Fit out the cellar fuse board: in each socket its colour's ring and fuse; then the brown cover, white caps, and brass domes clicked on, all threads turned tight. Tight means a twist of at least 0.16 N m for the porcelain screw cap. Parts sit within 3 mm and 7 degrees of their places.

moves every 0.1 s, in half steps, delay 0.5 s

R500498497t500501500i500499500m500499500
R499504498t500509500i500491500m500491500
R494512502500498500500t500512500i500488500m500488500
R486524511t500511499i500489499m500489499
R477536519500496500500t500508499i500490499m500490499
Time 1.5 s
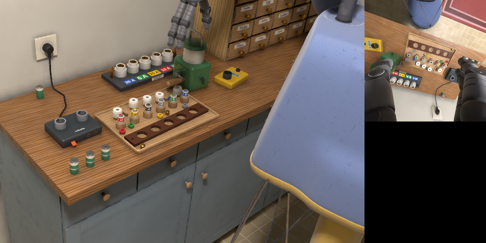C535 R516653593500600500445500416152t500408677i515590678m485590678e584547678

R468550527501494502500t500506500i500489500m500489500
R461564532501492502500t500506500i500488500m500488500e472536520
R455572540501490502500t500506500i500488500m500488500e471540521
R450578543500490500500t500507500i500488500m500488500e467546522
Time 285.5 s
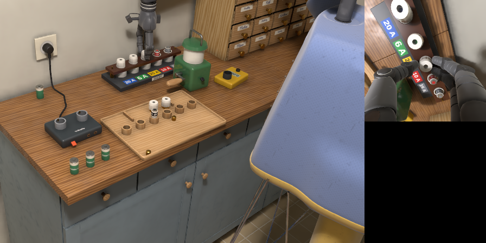C535 R478717679500600500473500596030t500473676i515525678m485526678e570564685

R499498496500592500500t500512496i500492497m500490497
R497496497500602500500t500518493i500487495m500486495
R499496498500602500500
R499496498500602500500i500487496m500486496
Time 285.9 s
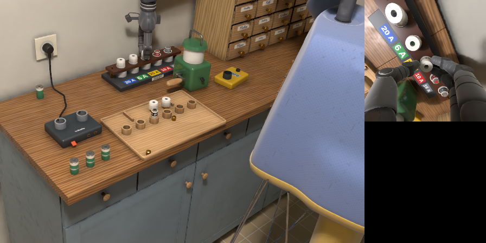C535 R477717678500600500489500599026t500475676i515523678m485524679e571569690

R500496500500604500500
R502496499500604500500m500487496e502536522
R502496499500604500500t500517494
R502496499500602500500
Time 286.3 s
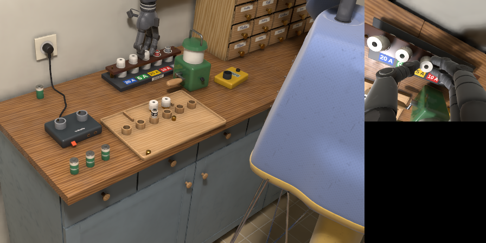C535 R477717678500600500552500585023t500477676i515522678m485523678e573576697

R502496499499602498500e501534520
R502496499499604498500
R502498499500604500500e501532517
R502498499500604500500
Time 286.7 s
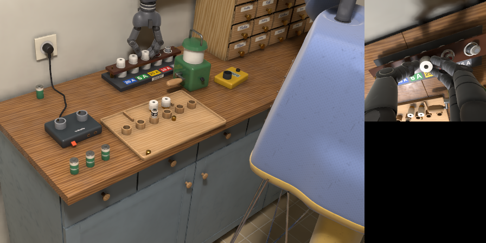C535 R477717679500600500596500527023t500476676i515521678m485522678e575584702

R503496497500602500500e501532514
R503496497500602500500
R503498497500604500500e499530511
R503498497499604498500
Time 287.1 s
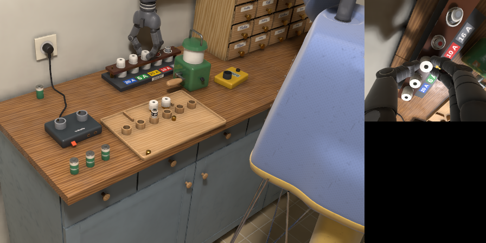C535 R477718679500600500589500454023t500476676i515521678m485522678e576590706

R503496497499602498500
R502498496500602500500e502528512
R502498496500604500500
R502498496500602500500
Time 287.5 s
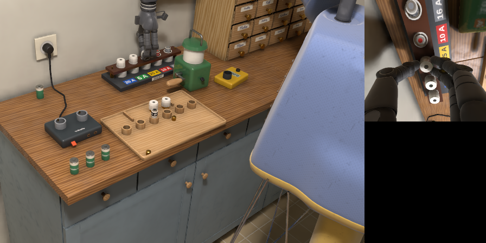C535 R477718679500600500535500406023t500477676i515521678m485522678e577596710

R502498496499600498500e498524507
R502498496499600498500
R502496496500600500500
R500498497502594499500e496502498
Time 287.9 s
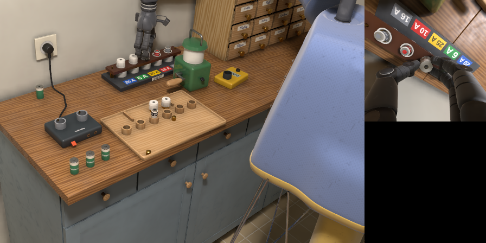C535 R478718679500600500462500408023t500477676i515522678m485522678e578602712

R499498496500584497500e492462484
R499498496500570497500e489448478
R500496497500554500500e493468485
R502496499500534500500
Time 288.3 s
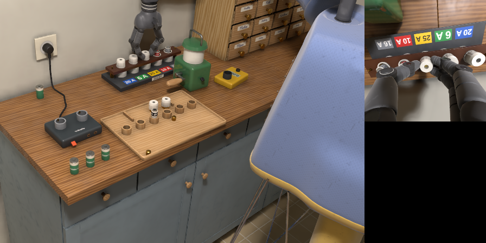C535 R478718679500600500410499456023t500477676i515521678m485522678e578606714

hold
hold
Rt500516494i500489496
Rt500508497i500495498m500494498
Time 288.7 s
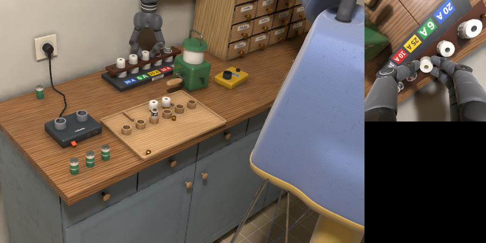C535 R478718679500600500401500511022t500477676i515521678m485522678e578601712

R500494500t500499500i500501500m500500501
Rt500498500i500501500m500501500
R502490499t500497500i500502500m500503500
R502480496t500497500i500503500m500504500
R502468496t500495500i500506500m500506500e503482495
R502460493500496500500t500496500e501462486
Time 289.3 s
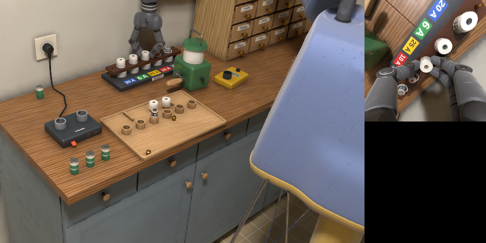C535 R478718679500600500402500520023t500477676i515521678m485523678e578600712

R501458486500488500500e501448479
R503470472501470502500i500501500e495458478
R507486455503448500500e490474482
R511496434502426499500e485480481
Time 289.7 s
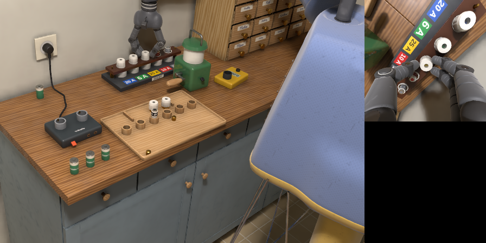C535 R478716679500600500402500521030t500473676i515525678m485526679e578599712

R512498417500410500500e480486482
R515498405500404500500e478492482
R517498401500402500500e474488478
R517498398500402500500e472480472
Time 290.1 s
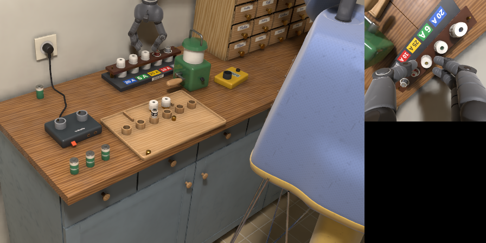C535 R478709676500600500401500511038t500469676i515530678m485530679e579590708

R517498398500400500500e466476465
R517498398499400498500e465476464
R517500401499402498500e463478461
R516510399500402500500e459482459
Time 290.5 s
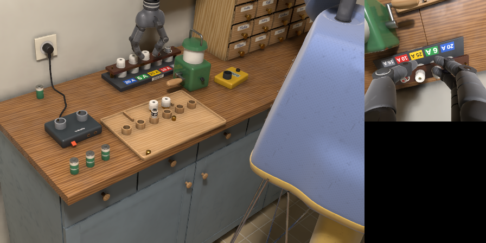C535 R481709658500600500417500444038t500469676i515530678m485530679e574584702

R517524401500402500500e452492457
R517536404500402500500e448498455
R513540409500404500500e447504458
R513538425500416500500e454508463
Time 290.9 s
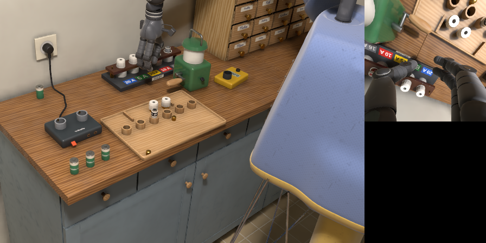C535 R485709640500600500466500406038t500469676i515530678m485530679e568580696

R511532441499432498500e463508471
R506522464497456500500
R502514480498478501500
R502506493500492500500
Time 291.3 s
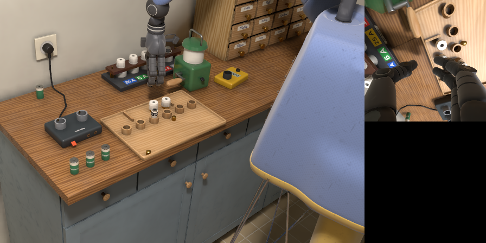C535 R488714620500600501536501407038t500469676i515530678m485530679e558576686

R502500496
hold
hold
R500498497
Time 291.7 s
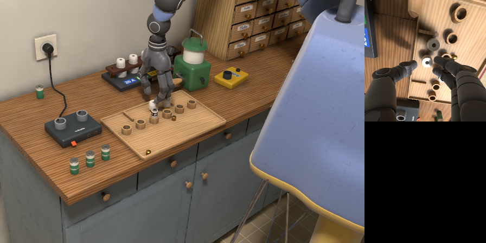C535 R490721607500600500576500436038t500469676i515530678m485530679e550577678

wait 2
R500506497
R500514497
R500522497
R499526498
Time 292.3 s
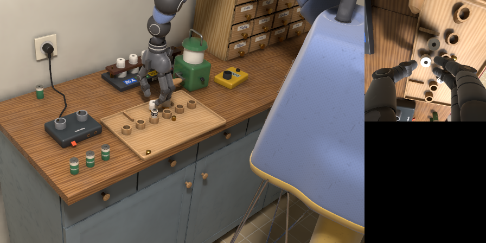C535 R490722607500600500579500438038t500469676i515530678m485530679e549577678

R500524497
R500518497
R500510497
R500504497
hold
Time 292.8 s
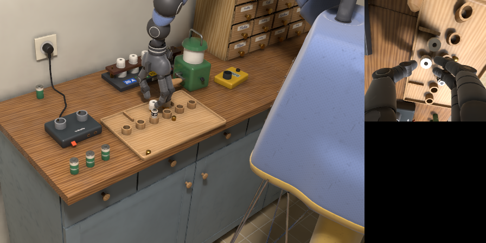C535 R490726607500600500579500438038t500469676i515530678m485530679e547581678

hold
hold
Rt500505500i500495500m500494499
hold
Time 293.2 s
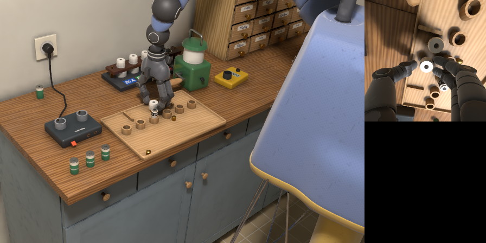C535 R490729607500600500579500438038t500469676i515530678m485530679e546583679

Rt500505500i500495500m500494500
Rt500505500i500495500m500495500
Rt500505500i500495500m500495500
Rt500499500i500494500m500499500
Rt500504499i500497499m500497499
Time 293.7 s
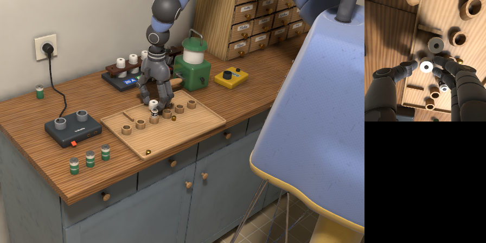C535 R490730607500600500579500438033t500472676i515527678m485527678e546583679

Rt500509497i500494498m500493498
Rm500494498
Ri500495498
R500490497t500509497i500493498m500493498
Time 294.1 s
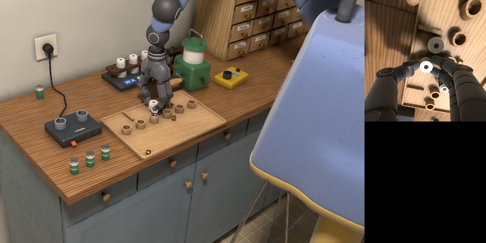C535 R490730607500600500579500438026t500475677i515523679m485523679e546583679

R500476497e511484501
R502450499e523468499
R502422499500498500500e536452499
R502406512500486500500t500510497e549444506
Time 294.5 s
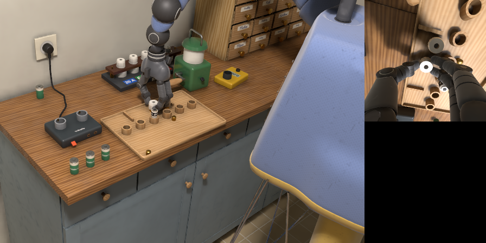C535 R490730607500600500579500438024t500476677i515522679m485522678e546583679

R501410533500470500500m500492498e559444511
R501434561500452500500t500511496i500491497m500491497e564442509
R499464584500436500500t500512496i500490497m500490497e560454510
R498484595500426500500e554472518
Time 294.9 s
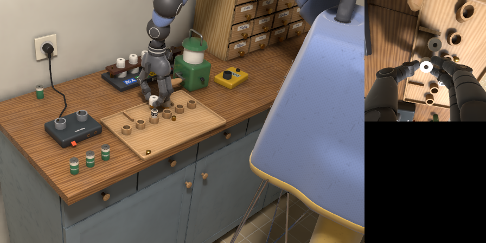C535 R490720607500600500579500439024t500476677i515522678m485522678e550576678

R499494599502422499500
R500496601503420500500
R499496599501420502500
R500496598501420502500e537490516
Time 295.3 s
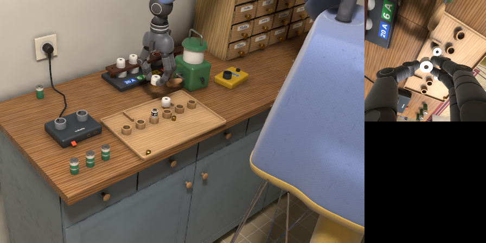C535 R490707616499600500592500461023t500476676i515522678m485522678e560566679

R499496599503420500500e530486509
R499496599503420500500e526488507
R499496599501420502500e525492508
R500498598501422502500e521492506
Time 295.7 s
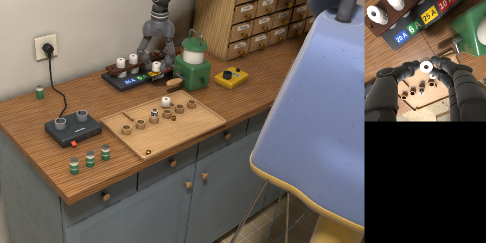C535 R489706638500600500599500516023t500476676i515522678m485522678e571562684

R502496597503424500500e514494501
R499496594503426500500e512502508
R499500584503432500500e511518522
R499506571501442502500e509530534
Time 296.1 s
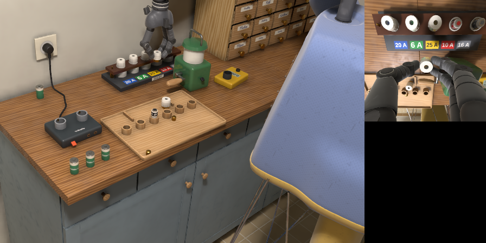C535 R489706662500600499569501573023t500476676i515522678m485522678e580558687

R501514546501462502500e505534532
R501516520503482500500e499534527
R500512503503494500500e495530522
R500506497e498526520
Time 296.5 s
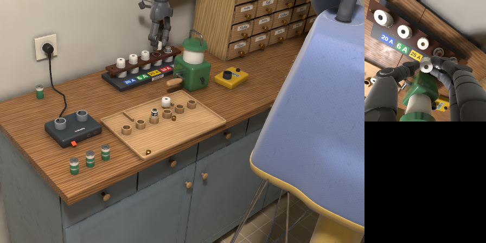C535 R489706682500600500523500597023t500476676i515522678m485522678e584558689

hold
R502498496500500500500
hold
hold
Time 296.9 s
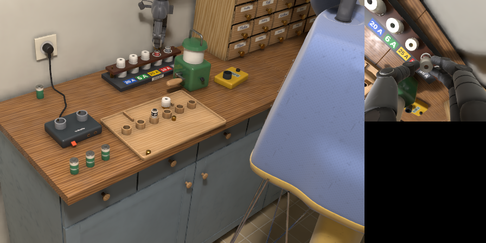C535 R489710689500600500505500600023t500476676i515522678m485522678e585563694

hold
hold
hold
R502498499
R502502499e497522515
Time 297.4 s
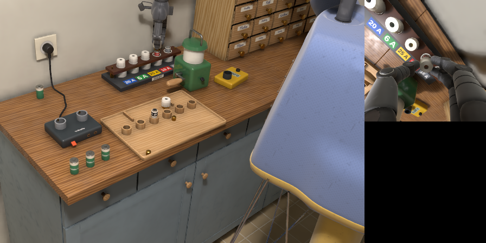C535 R489710688500600500504500600023t500476676i515522678m485522678e585565696

R499506498e499530521
R499508498e498532523
R500508497e498528520
R500506497e498528520
R502506499e500530518
R500506497e500530518
R502508496e498532520
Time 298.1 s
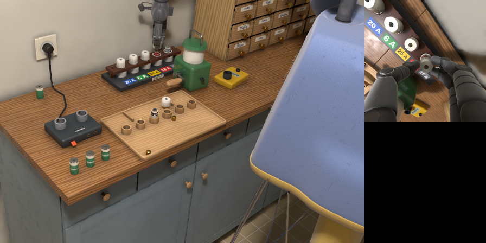C535 R489711689500600500504500600023t500476676i515522678m485522678e586568698

R500506497e498530520
R500506497e500530518
R500506497e500528516
R500504497e500530516
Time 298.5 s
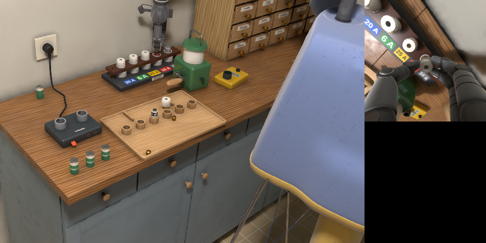C535 R489713689500600500504500600023t500476676i515522678m485522678e586573702

R500496497e497506503
Re495498497
hold
hold
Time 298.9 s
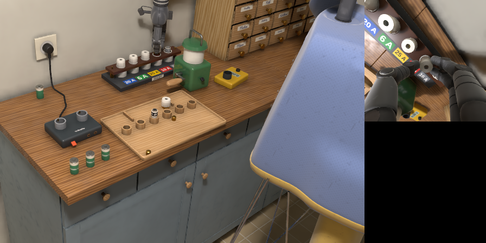C535 R489715689500600500504500600023t500477676i515522678m485522678e587578705

hold
hold
R500498497500504500500
R500498497500528500500t500517493i500488495m500488496e503526516
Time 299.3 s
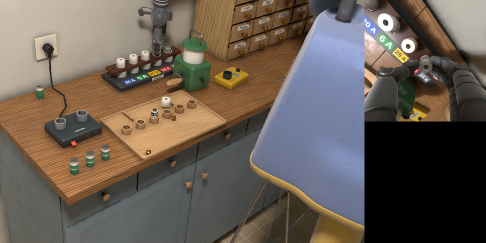C535 R489716688500600500504500600023t500476677i515521678m485522678e587579706

R499496498500556500500t500518493i500487495
R499498498500580500500t500518493m500487496
R499496498500594500500
R499496498498602501500
R499496498498602501500e504532517
R499496498499602498500
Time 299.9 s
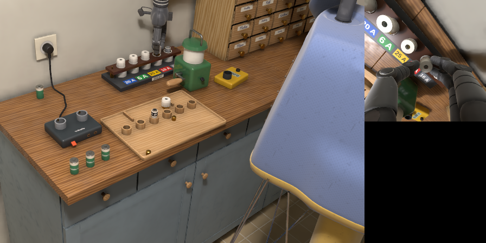C535 R489716688500600500512500599023t500476677i515521678m485522678e587581707

R499496498499602498500
R499496498500602500500e503528513
R502498499500602500500
R502496499500602500500
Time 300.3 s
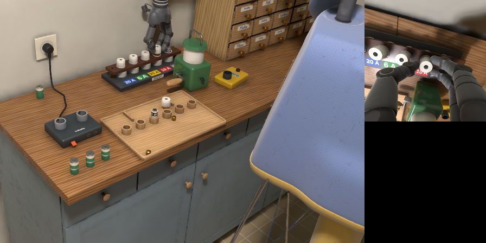C535 R488716689500600500569500572022t500476676i515521678m485521678e588588711

R502496499500602500500e503528513
R502498499500602500500
R502496499500602500500e500524510
R502496499500602500500
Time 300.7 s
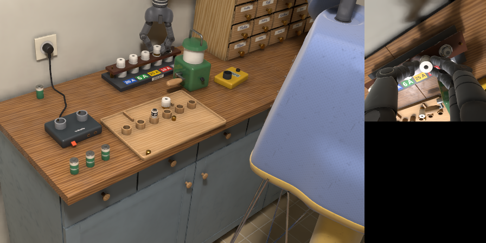C535 R488716689500600500600500498022t500476676i515521678m485521678e589594714

R500498497500602500500
R502498499500602500500e498524507
R502496499500602500500
R500496497500602500500
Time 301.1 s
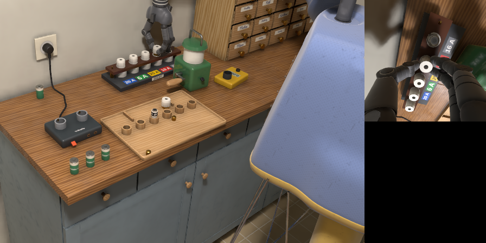C535 R488716689500600500573500431022t500476676i515521678m485521678e590599717

R500498497500602500500e502524509
R500498497499602498500
R500496497499602498500e499520506
R500498497500602500500
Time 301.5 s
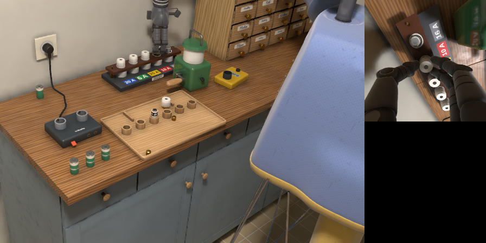C535 R488716689500600500517500401022t500477676i515521678m485521678e590603718

R500498497500602500500e499520506
R500496497500600500500e498504501
R500496497500596500500
R500496497500594500500e498508501
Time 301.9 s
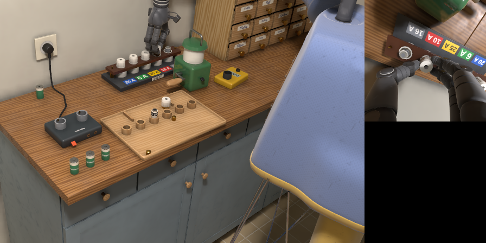C535 R489716689500600500446500416022t500477676i515521678m485521678e590607720

R500496497500594500500e499486496
R500498497500582500500e498482494
R499496498500548500500
R499496498
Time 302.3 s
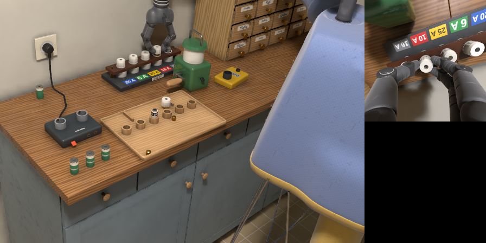C535 R489716689500600500403500474022t500477676i515521678m485521678e591610721

R499496498500502500500
hold
hold
R500494497500494500500t500512496i500492498m500492498e500490497
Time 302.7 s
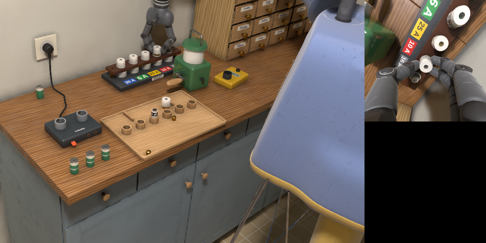C535 R489717689500600500407500538022t500477676i515521678m485521678e590608720

R500490497500486500500t500503499i500498499m500498499e501474492
R500488497500458500500t500499500i500501500m500501500e500462487
R500488497501430502500t500498500i500502500m500502500e498468488
R500486497501416502500t500498500i500502500m500503500e500472490
